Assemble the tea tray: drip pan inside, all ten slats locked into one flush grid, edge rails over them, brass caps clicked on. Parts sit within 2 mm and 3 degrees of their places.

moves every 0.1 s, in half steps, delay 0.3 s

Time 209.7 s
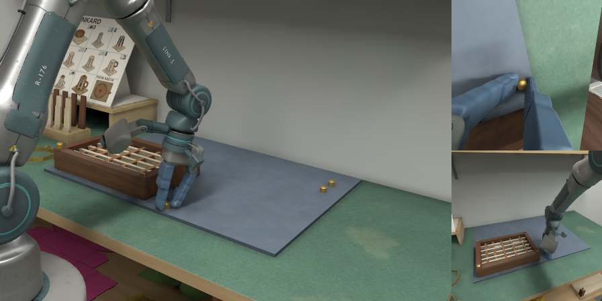C519 R472627508479597490413477457017e440497463

hold
hold
R498498499
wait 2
R498482499
R498460501
R494430502500504500500
R488410508500512500500
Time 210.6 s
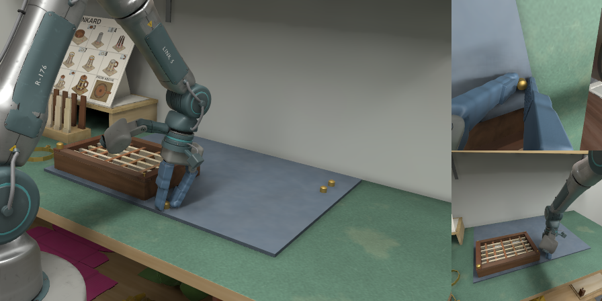C519 R471627508479597490413477457017e440497463

R468412526500532500500
R450428542499550502500
R440462551499560504500
R443492548501558504500
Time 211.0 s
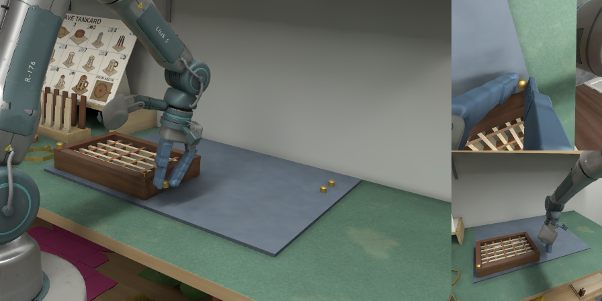C519 R470612509479597492410478463017e434493457

R459518533501540504500
R480526516503520503500
R493520504
hold
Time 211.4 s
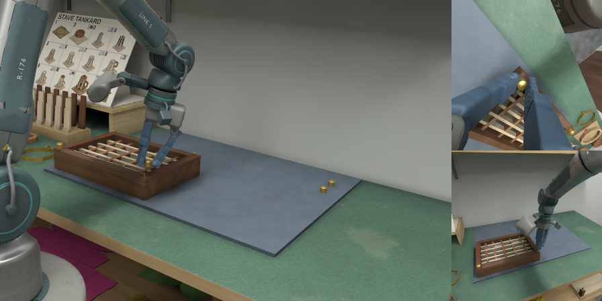C519 R458606519476597499403476502017e428491454

hold
R499498498
hold
hold
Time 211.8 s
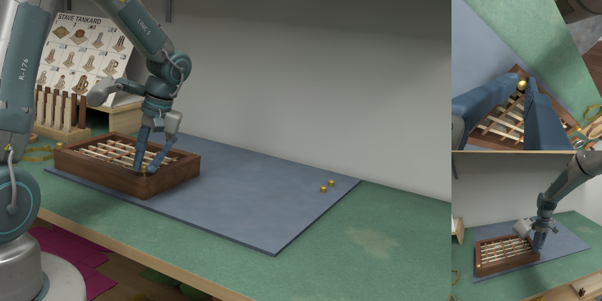C519 R457609520475597502403475506017e429491456

R499502498498500499500
R501504496
R499506498
R499506498
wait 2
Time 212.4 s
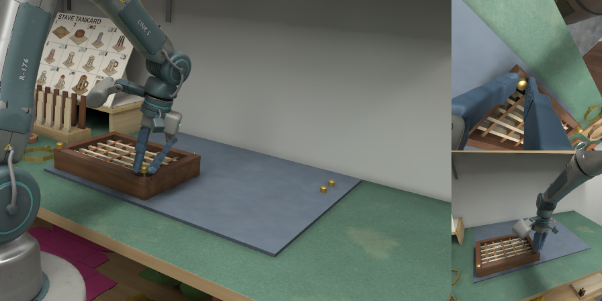C519 R457610520475597501403475506017e429491456

hold
hold
R499502498
R499506498
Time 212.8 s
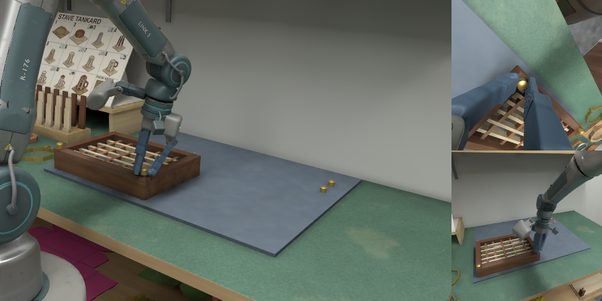C519 R457611520475597501403475506017e429492457

R498508499
R498508499
R498510499
R498510499
R498510501
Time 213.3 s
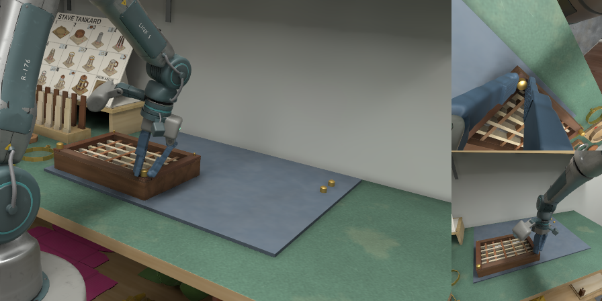C519 R457612520476597501403476506017e430492457

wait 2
R498502501
R498496501
R498494501
hold
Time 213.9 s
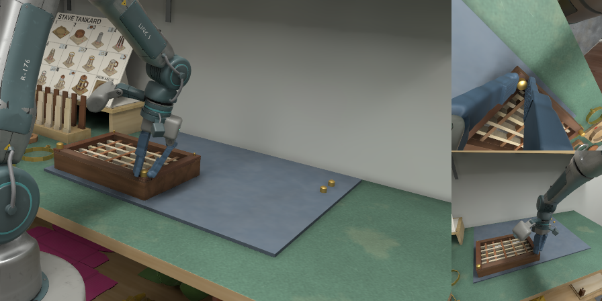C519 R457612520476597501403476506016e430492458

hold
R498498499
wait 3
R498498499500500500510
R498498499500500500505
hold
hold
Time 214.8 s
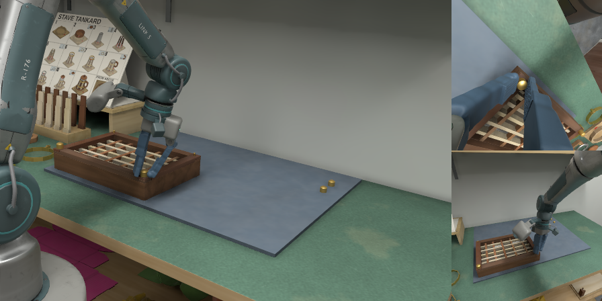C519 R457612520476597501403476506017e430492457

R499498498
R498496499
R496494499
hold
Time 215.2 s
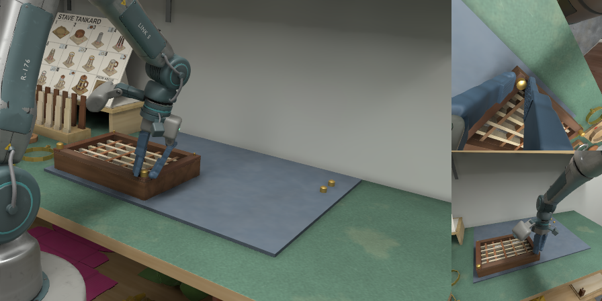C519 R457612520476597501403476506022e430492457

hold
hold
R500484500
R504468501499500498500
R524456505501508496500
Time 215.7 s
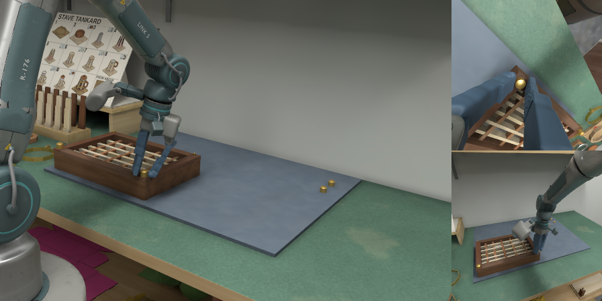C519 R457612520476597501403476506022e429492457

R549454513502516491508
R582468524502524487500
R603484531504530484500
R614496534506534484500
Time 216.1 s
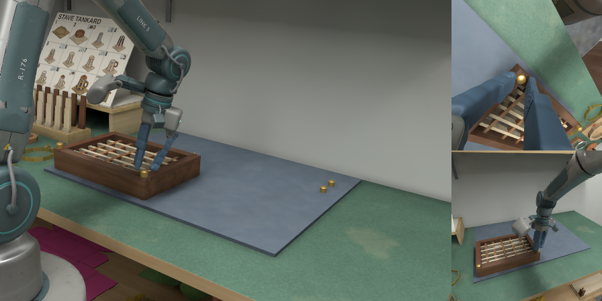C519 R459606521477597501403477508022e428491455

R616498533505534482500
R614498534507534481500
R614498534509534481500
R614498534512534482500
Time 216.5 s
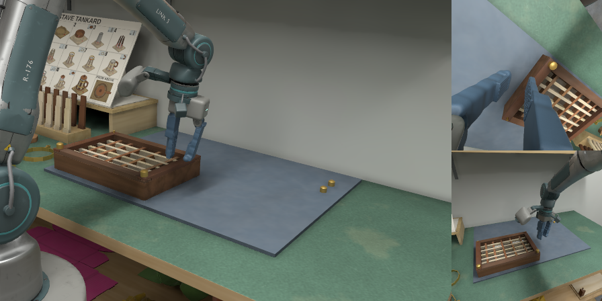C519 R479602527487599507405486528030e434493458

R616498533512534484500
R616498535514534483500
R616498535514534483500
R614498536516534485500
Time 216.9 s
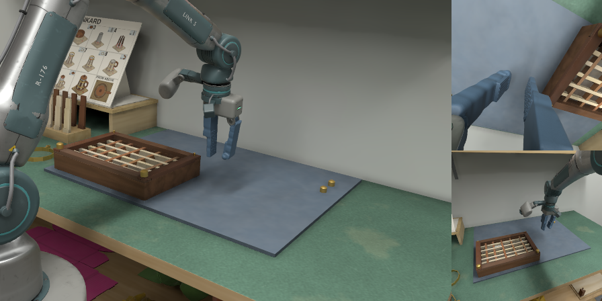C519 R503602534501599513414494550030e442497463

R614498534516534485500
R614496534518534484500
R614496534519532486500
R614498536521532488500
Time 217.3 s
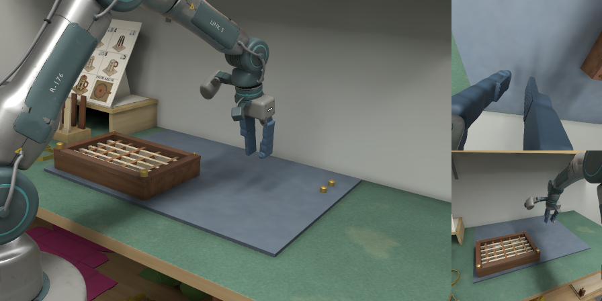C519 R527602542515597520428497569030e452504469

R614502536521532488500
R612510534521530488500
R606520534521528488500
R591538528520524490500
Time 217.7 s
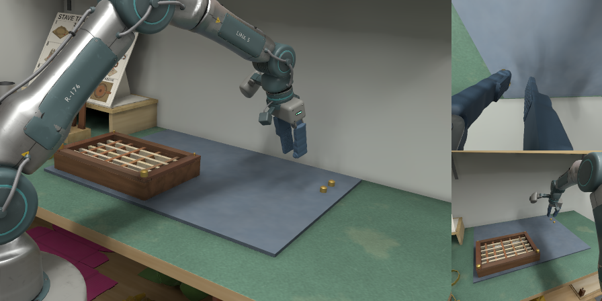C519 R552602549528592527446492584030e463513474

R571552523518520491500
R541554513510512493500
R516542506505506494500
R502522501
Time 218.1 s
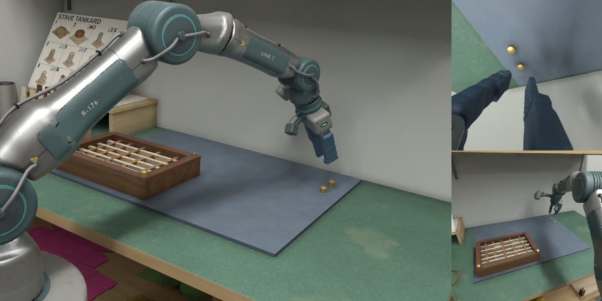C519 R574607555540586532464483592030e475526479

hold
hold
hold
hold
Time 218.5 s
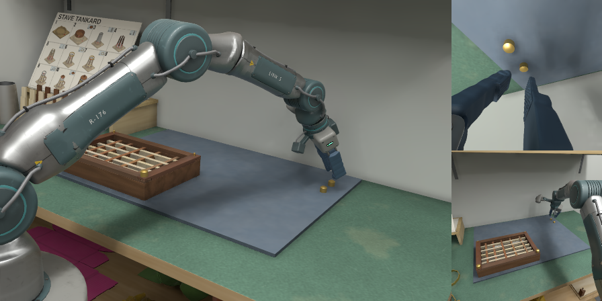C519 R580617557544583533469479593030e478533481

hold
R499500502502500499492
R501506504
R506510505
R508512506
R506512505
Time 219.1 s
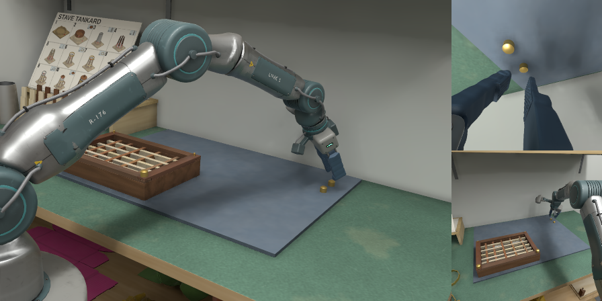C519 R580617558545583534469479593030e478533481

R503510503
R501510502
R500514500
R498514501
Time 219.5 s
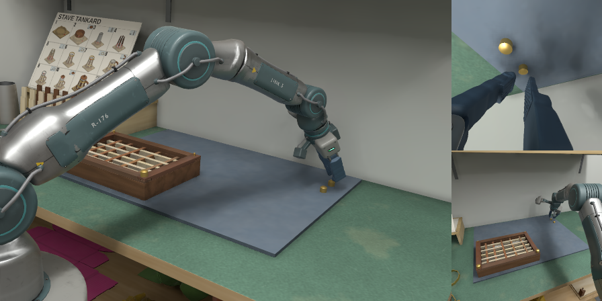C519 R582620559544583534469479593022e480536483

R498512499
R496506499
R498504499
R498500499
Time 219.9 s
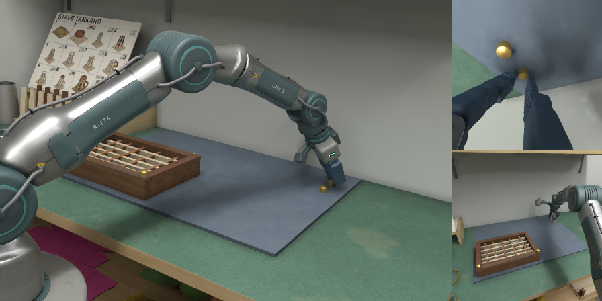C519 R583623559545583534469479593022e481538483

hold
R498498499500500500478
hold
hold
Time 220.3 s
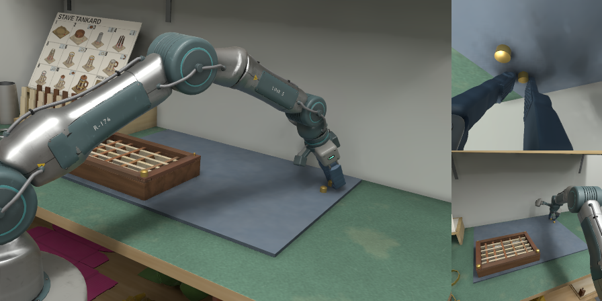C519 R583625559545583534469479593022e481539483

hold
hold
hold
hold
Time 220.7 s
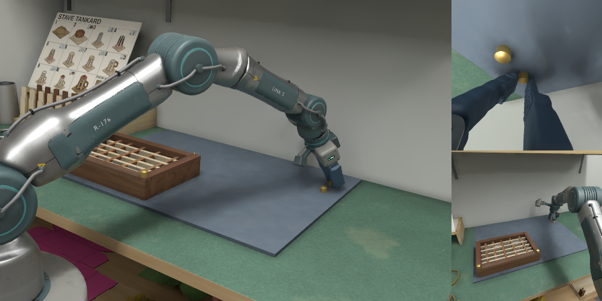C519 R583625559544583534469479593017e481539483

hold
hold
hold
R496494499
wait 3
R496480499
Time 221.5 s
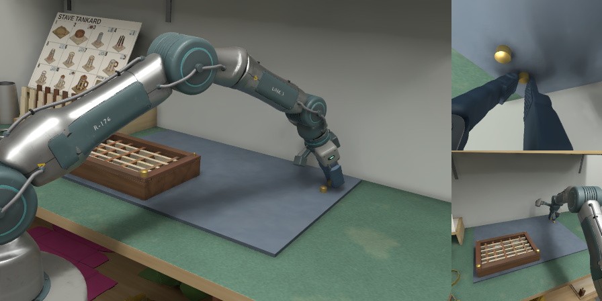C519 R582625559545583534469479593016e481539483

R494460500
R481434499
R463422500500502500500
R432420501500504500500
R403432503500506500500
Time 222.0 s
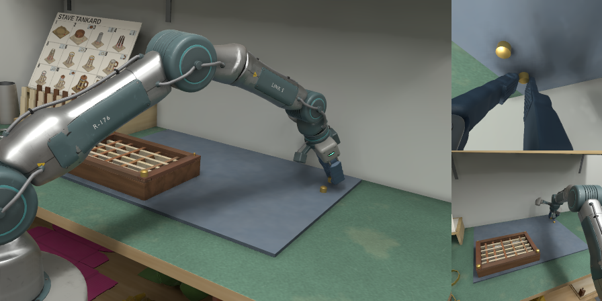C519 R582621559545583534469479593016e480537483

R385450504500510500500
R379466506498510501500
R374482505499510502500
R373490505501510502500
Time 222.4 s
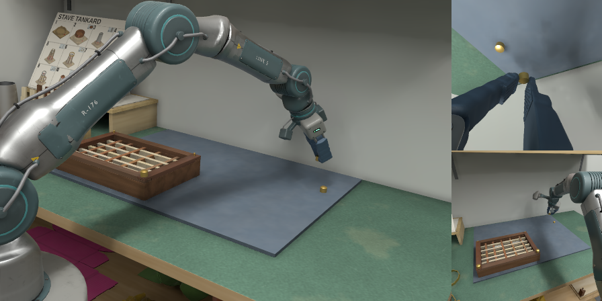C519 R570607560546582533471478593016e470523480

R372496504501510502500
R372498504500508500500
R372500504500508500500
R372500504501510502500
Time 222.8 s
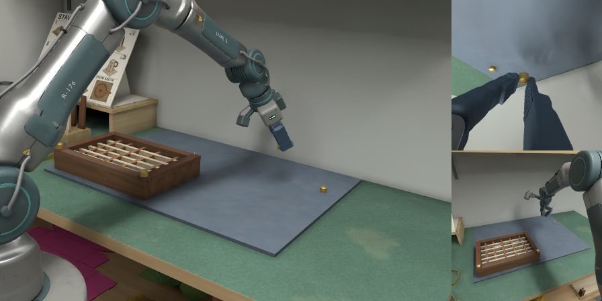C519 R544602561548582530479478595016e453509477

R374498505499510502500
R376500504499510502500
R385504504501508502500
R402512501500508500500
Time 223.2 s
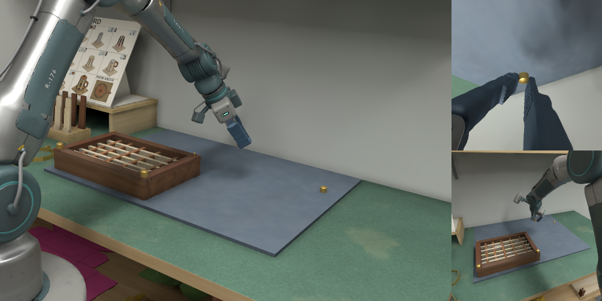C519 R517602561550582527485477596016e439501474

R440522501
R473530501
R494522500
R499506498501500502500
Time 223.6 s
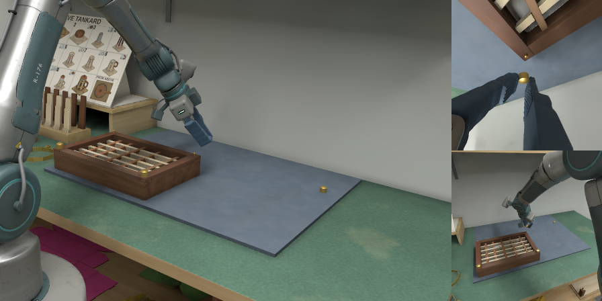C519 R494603562552582524491477597016e429498473

hold
hold
hold
hold
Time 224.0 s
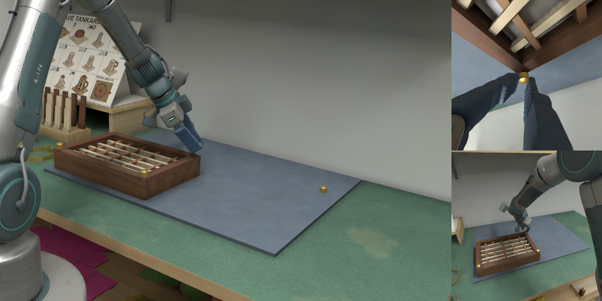C519 R490608563552582523492478597016e428499475

hold
R503498497
hold
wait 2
R499500496501500498500
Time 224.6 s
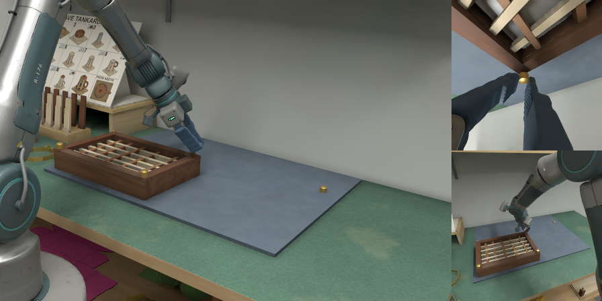C519 R490607563552583523492478597016e428499475

R498504494
R499506496
R499506498
hold
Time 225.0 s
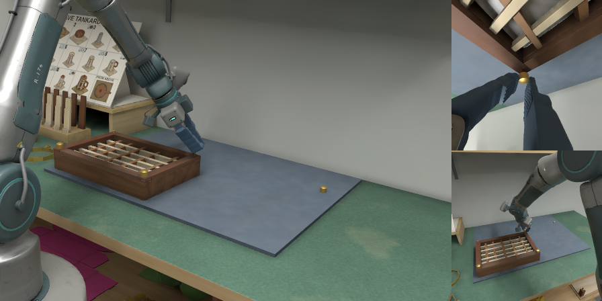C519 R491608562552582523492478597016e428499475

hold
hold
hold
R499502496
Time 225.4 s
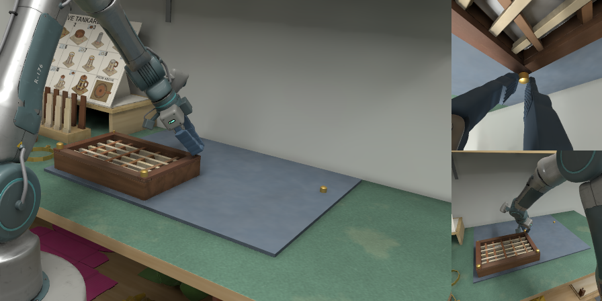C519 R491609562553582523492477597016e428499476

hold
R498500499
hold
R499500498
hold
R499502496
hold
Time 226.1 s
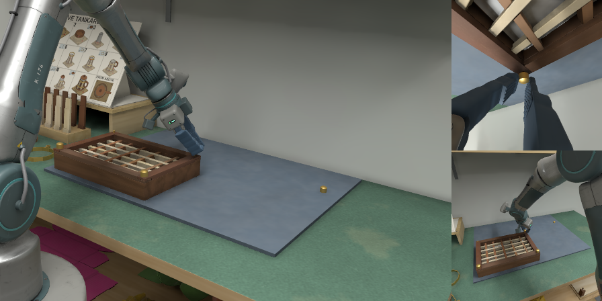C519 R491609562553582523492477597016e428499476

hold
R499498498
hold
R499500498
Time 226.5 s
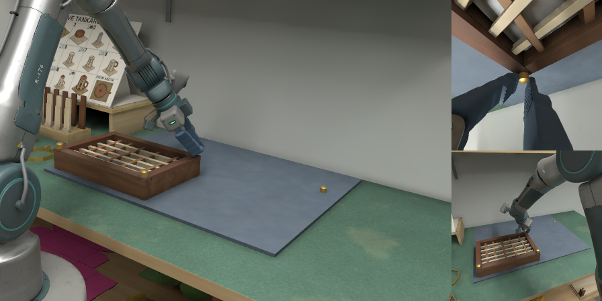C519 R491610562553582523492477597016e428499476

R499500498
R499502498
hold
R499500498
R499502498
hold
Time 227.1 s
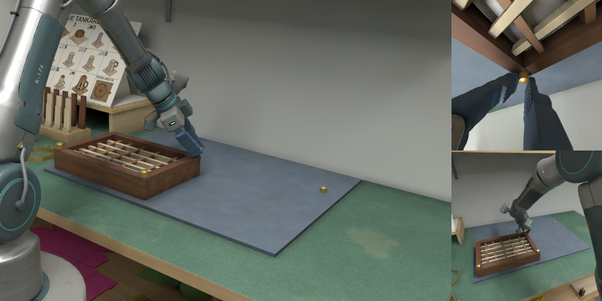C519 R491610562552582523492477597016e429500476

R499504498
hold
R499502498
R499500498
hold
hold
R499498498
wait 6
R499502498
R499504498
R499508498
hold
R499508498
hold
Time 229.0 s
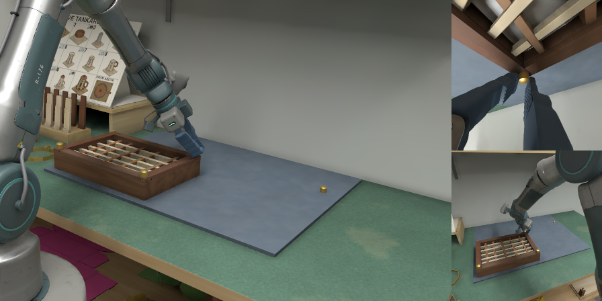C519 R491610562553582524492477597016e429500477

hold
R499500498
R499494498
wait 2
R498492499
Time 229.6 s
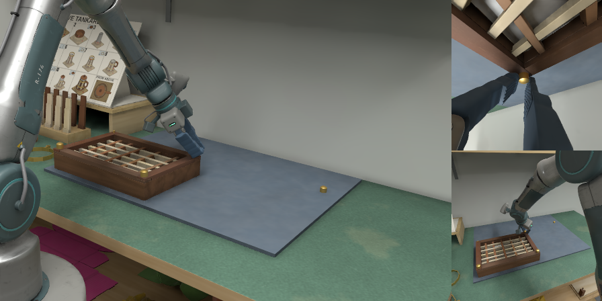C519 R491611562552582524492477597016e429500477

hold
hold
R499496498
hold
hold
hold
R499498498
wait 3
R499498498500500500510
R499498498500500500505
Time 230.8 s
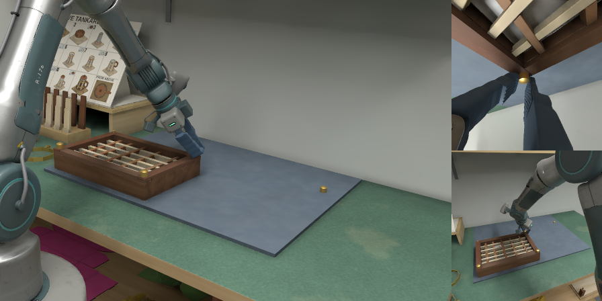C519 R491611562552582523492477597016e429500477

hold
hold
hold
hold
hold
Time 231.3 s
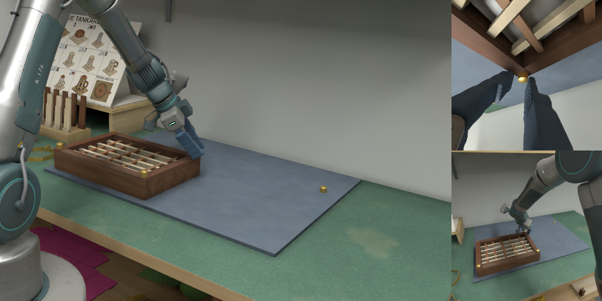C519 R491610563552582524492477597025e429500477

R499496498
R499494498
hold
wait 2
R500482500
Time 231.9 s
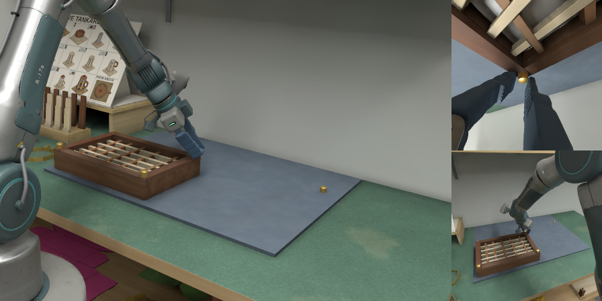C519 R491610563552582523492477597021e429500477

R504468499502502501500
R525462493508508506500
R554468486515516515500
R584480482521524523500
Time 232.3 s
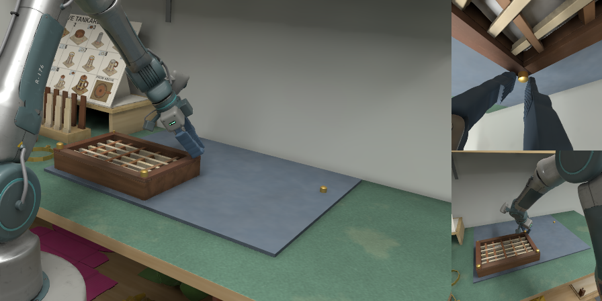C519 R491609563552582523492477597021e428499476

R602492477522530527500
R607498475523534529500
R607498475525534530508
R605498476523534531500
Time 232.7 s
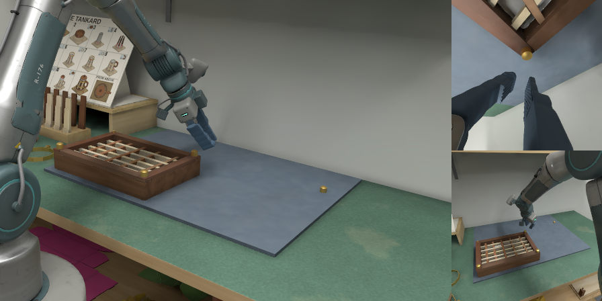C519 R501603561547584526505468595021e433498472

R605498476521534529500
R605498476519536530500
R605498476519536530500
R606498478517536530500
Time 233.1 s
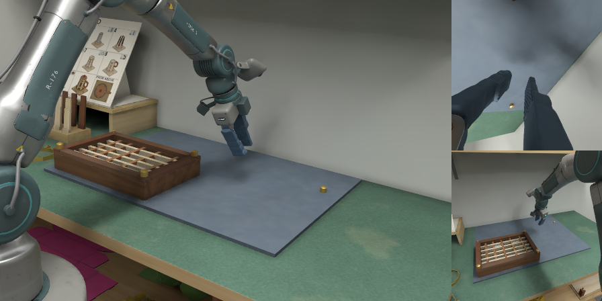C519 R524603556534589530536458583029e446503472

R606502478517536530500
R604510476515536531500
R600520478513534532500
R584536482510528526500
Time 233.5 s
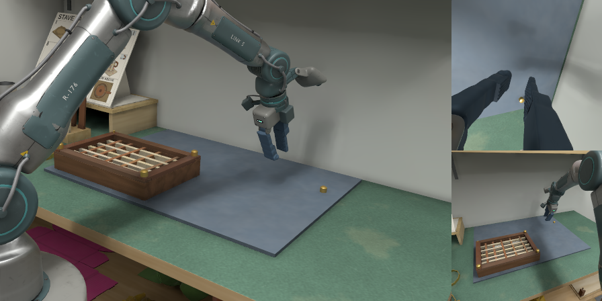C519 R546603552522591535566460564029e462512472

R567550487508522521500
R538550493505514511500
R515540496503508503500
R502520499
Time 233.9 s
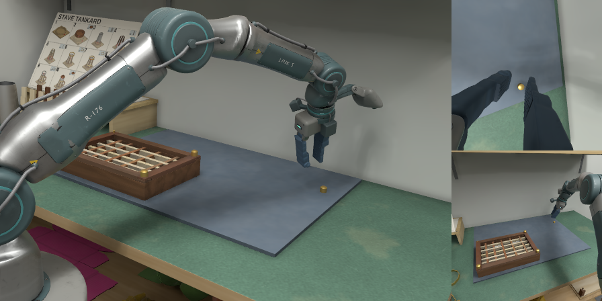C519 R568608547509591539587473542029e481529473

hold
R498498499
R496496499500500500500
hold
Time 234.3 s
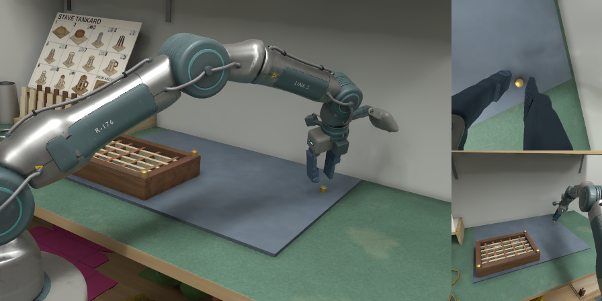C519 R573617546507591541591477535029e487538474

hold
R498498499
hold
R496496499
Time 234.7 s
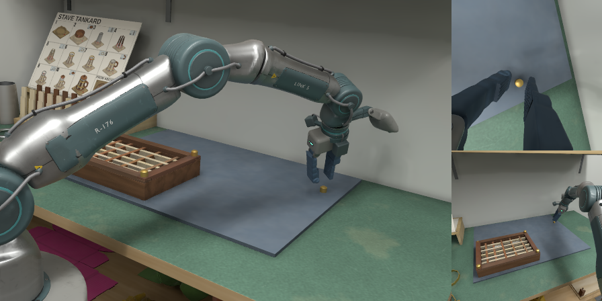C519 R573617546507591541591477535029e487538474

R494496500
hold
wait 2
R498500501500500500492
R497506503
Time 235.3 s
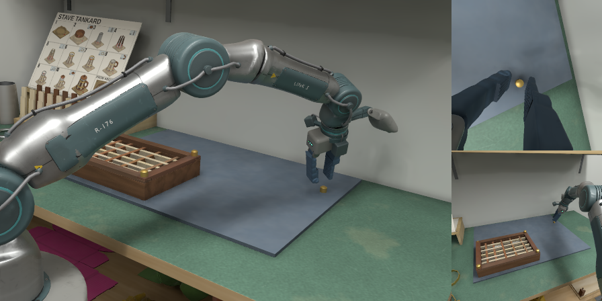C519 R573617546507591541591477535029e487538474

R498512507
R498512509
R498510507
R497508505
R497512503
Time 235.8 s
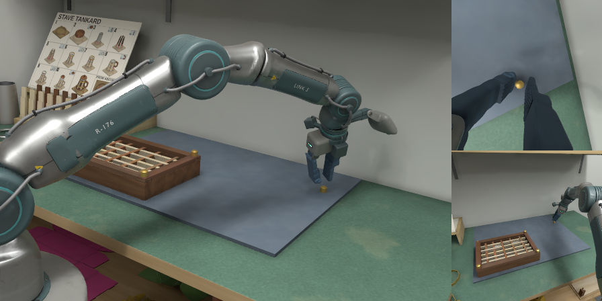C519 R573619547507591541591477535021e487539475

R498516501
R498516499
R498510499
R496506499
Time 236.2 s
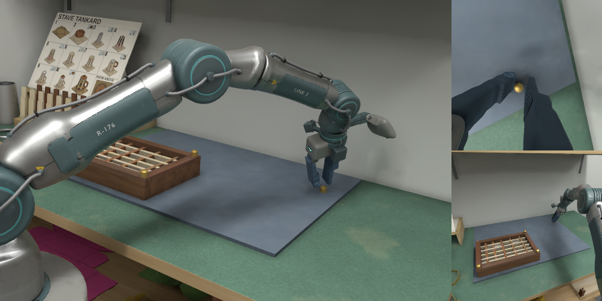C519 R573622548507591541591477535021e488541475

R496504499
hold
hold
hold
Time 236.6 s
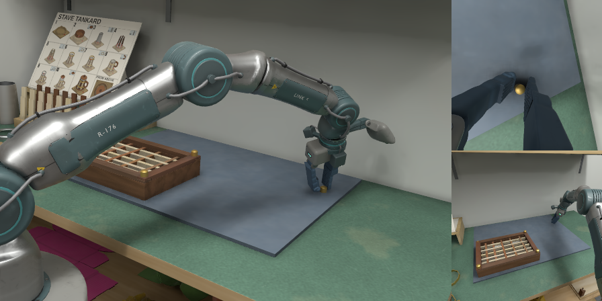C519 R573625548507591541591477535021e489542476

R498498499500500500479
hold
hold
hold
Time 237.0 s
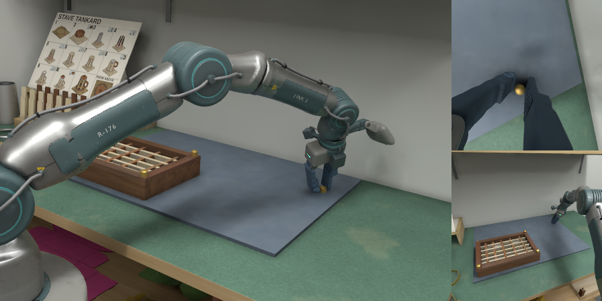C519 R573626548507591541591477535021e489542476

hold
hold
R496480499
R494462502
R483436505499498498500
